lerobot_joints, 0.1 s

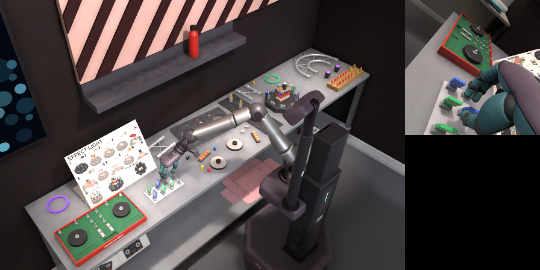R joints -28 40 28 74 27 33 -61, 437 542 114, 1 23 -97, 6 97 23, 20, tips 15 30 124, 23 64 125, 6 65 125, -10 41 66, -21 39 59. Torso joints 444. Base. Camera -700 1268 1588, 57 -48 -67, -65 -76 -1
{"j1.pos": -28.0, "j2.pos": 40.1, "j3.pos": 28.0, "j4.pos": 73.7, "j5.pos": 27.0, "j6.pos": 32.7, "j7.pos": -61.0, "grip.pos": 21, "thumb_x.pos": 14.5, "thumb_y.pos": 29.6, "thumb_z.pos": 123.9, "index_x.pos": 23.4, "index_y.pos": 64.1, "index_z.pos": 125.4, "middle_x.pos": 6.3, "middle_y.pos": 64.6, "middle_z.pos": 125.5, "ring_x.pos": -9.8, "ring_y.pos": 40.5, "ring_z.pos": 66.3, "little_x.pos": -21.4, "little_y.pos": 39.0, "little_z.pos": 59.3, "t1.pos": 443.7, "forward.pos": 0.0, "left.pos": 0.0, "turn_left.pos": 0.0}

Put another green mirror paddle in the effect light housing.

{"j1.pos": -27.2, "j2.pos": 45.6, "j3.pos": 31.9, "j4.pos": 70.3, "j5.pos": 27.8, "j6.pos": 33.2, "j7.pos": -67.5, "grip.pos": 21, "thumb_x.pos": 14.5, "thumb_y.pos": 29.7, "thumb_z.pos": 123.9, "index_x.pos": 23.4, "index_y.pos": 64.2, "index_z.pos": 125.4, "middle_x.pos": 6.3, "middle_y.pos": 64.7, "middle_z.pos": 125.5, "ring_x.pos": -9.9, "ring_y.pos": 40.4, "ring_z.pos": 65.8, "little_x.pos": -20.6, "little_y.pos": 38.7, "little_z.pos": 59.4, "t1.pos": 443.8, "forward.pos": 0.0, "left.pos": 0.0, "turn_left.pos": 0.0}
